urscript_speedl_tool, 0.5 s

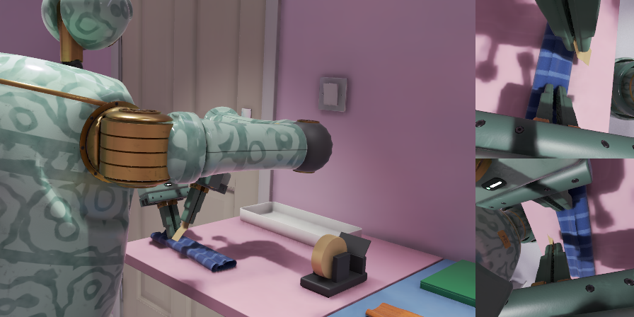R -96 330 1115, -32 91 -26, 71 41 57, 2. L -131 383 1166, 29 89 -34, -77 1 -63, 7. Base. Camera 414, 1 18 98, 100 -3 0

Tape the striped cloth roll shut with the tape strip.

speedl(in_tool([0.012, 0.003, 0.026, 0.04, 0.00, 0.02]), a=5) # right
rq_move(255) # right
speedl(in_tool([0.000, 0.000, 0.000, 0.00, 0.00, 0.00]), a=5) # left
rq_move(235) # left
set_base([0.000, 0.000, 0.000])
